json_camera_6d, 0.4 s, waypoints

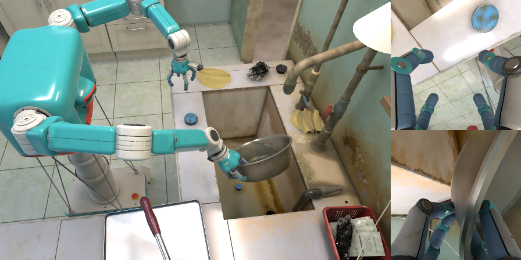R 178 167 1087, 66 63 40, 75 -59 -29, 1, tips 0 -8 120, 7 0 120, 0 7 120, -9 0 120. L -59 -216 1319, 2 60 80, 37 74 -57, 80, tips 0 46 123, 46 0 123, 0 -47 123, -46 0 123. Camera 1083, -1 -61 -79
{"right": {"position": [0.178, 0.167, 1.087], "rotation": [-0.053, -0.496, 0.867, 0.748, -0.594, -0.294], "gripper": 0.001, "thumb": [0.000, -0.008, 0.120], "index": [0.007, 0.000, 0.120], "middle": [0.000, 0.007, 0.120], "ring": [-0.009, 0.000, 0.120]}, "left": {"position": [-0.059, -0.216, 1.319], "rotation": [0.930, -0.304, 0.206, 0.367, 0.738, -0.566], "gripper": 0.080, "thumb": [0.000, 0.046, 0.123], "index": [0.046, 0.000, 0.123], "middle": [0.000, -0.047, 0.123], "ring": [-0.046, 0.000, 0.123]}}

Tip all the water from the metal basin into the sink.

{"right": {"position": [0.176, 0.159, 1.080], "rotation": [0.030, -0.335, 0.942, 0.707, -0.659, -0.257], "gripper": 0.000, "thumb": [0.000, 0.016, 0.100], "index": [-0.025, 0.000, 0.087], "middle": [0.000, -0.024, 0.087], "ring": [0.024, 0.000, 0.087]}, "left": {"position": [-0.059, -0.216, 1.318], "rotation": [0.930, -0.304, 0.206, 0.367, 0.738, -0.566], "gripper": 0.080, "thumb": [0.000, 0.047, 0.123], "index": [0.047, 0.000, 0.123], "middle": [0.000, -0.047, 0.123], "ring": [-0.047, 0.000, 0.123]}}
